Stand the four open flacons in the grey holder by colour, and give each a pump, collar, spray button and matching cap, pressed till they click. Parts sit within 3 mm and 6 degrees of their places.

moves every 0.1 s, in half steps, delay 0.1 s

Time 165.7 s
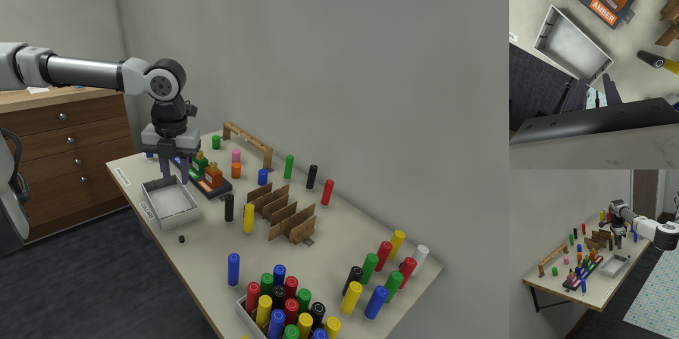C535 R461609380500600501600500492031e370548373

R521552416
R514556436500500500500
R509548462
R504534483
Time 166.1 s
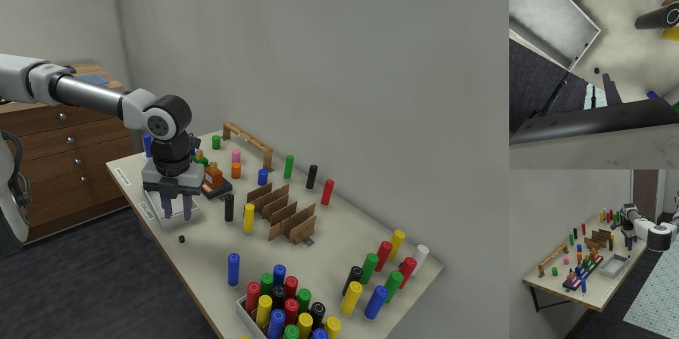C535 R465621363500600501600500492031e376552379

R500518494
hold
hold
hold
R503520500
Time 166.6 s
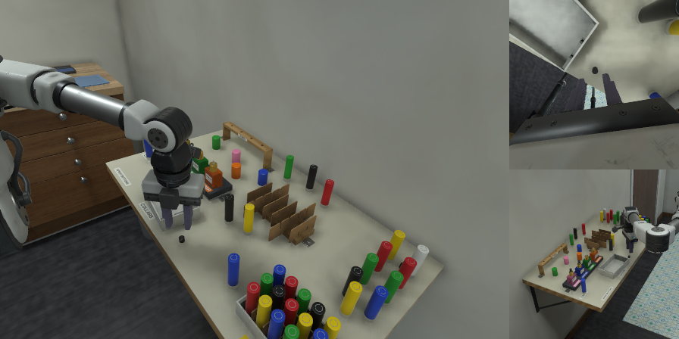C535 R465623363500600501600500492031e376553379

R504538502
R503544500
R500538500
R499530501
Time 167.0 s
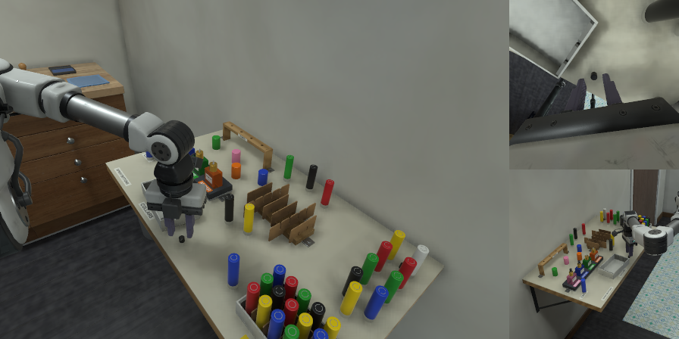C535 R466631363500600501600500492031e378556380

R500522500
R500512500
hold
hold
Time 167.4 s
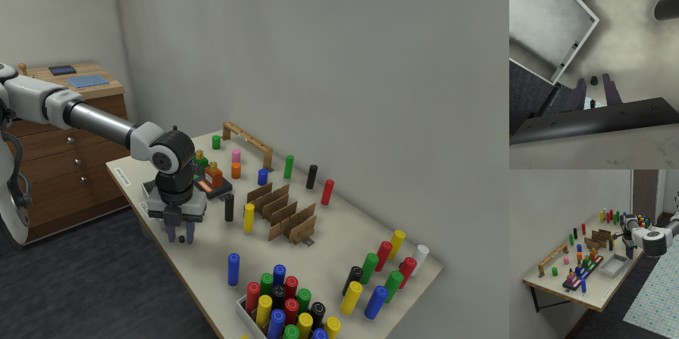C535 R465635363500600501600500492031e378558380

hold
R501500501499500499469
hold
R500500500500500500500
hold
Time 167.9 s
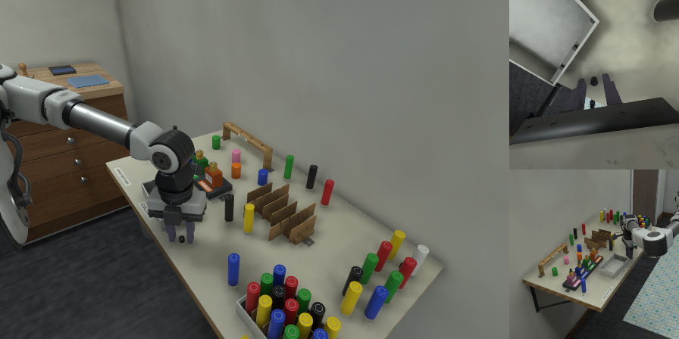C535 R466635363501600500600499492017e378559380

hold
hold
R500488500
R500468503
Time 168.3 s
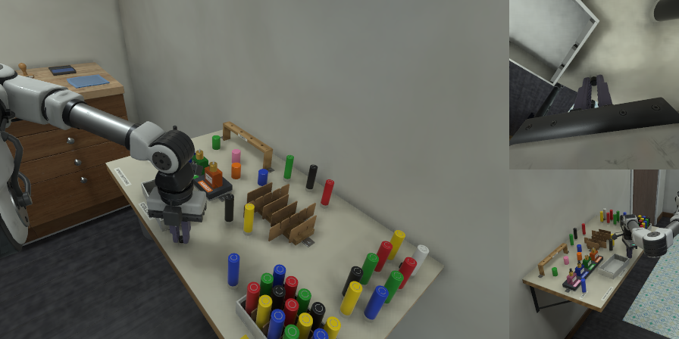C535 R466635363500600500600500492012e378558380

R502442511e495476494
R507418526
R512410543
R517418563
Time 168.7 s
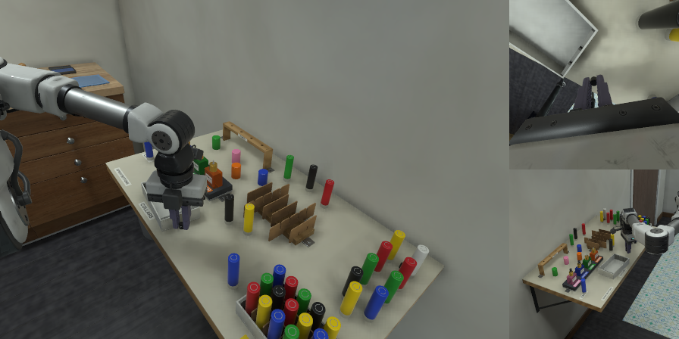C535 R467620367501600500600499492012e377551379

R523436582
R526460598
R527480605
R529494606
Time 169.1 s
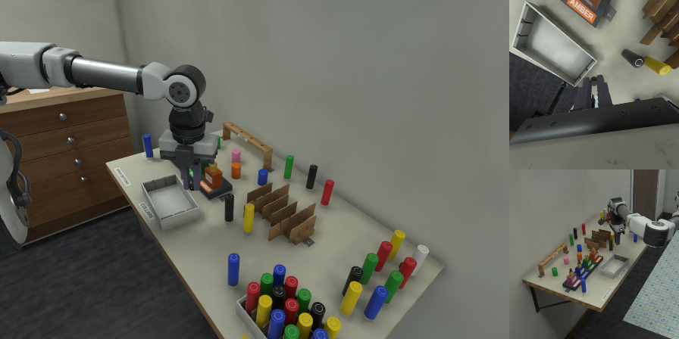C535 R471608385500600500600500492012e381547381

R527500605503502500500
R525502596
R520502576
R514502552
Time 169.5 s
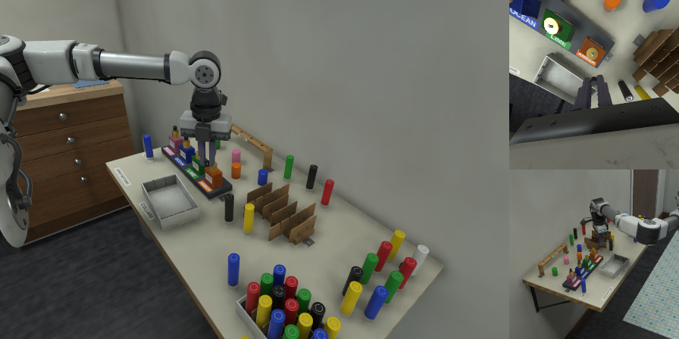C535 R477608406500600500600500491012e389549385

R507502529
R502502511
hold
hold
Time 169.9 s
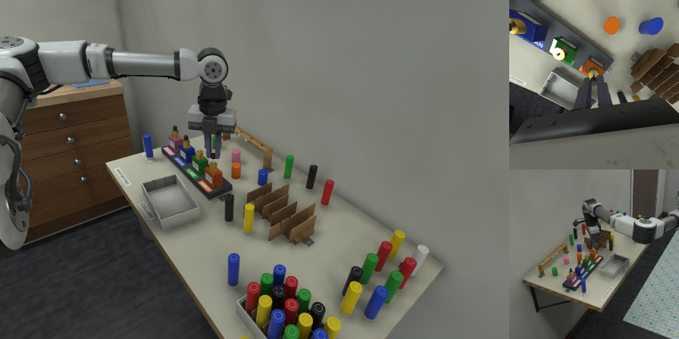C535 R479608412500600501600500491012e391549386

R499504499
R499508499
R499508499497500500500
R500508500
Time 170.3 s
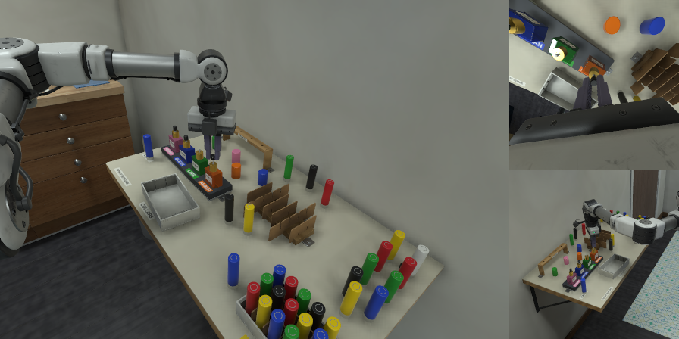C535 R478609411500600500600500491012e391550386

R500510500500500500500
R500512500
R500514500
R500514500
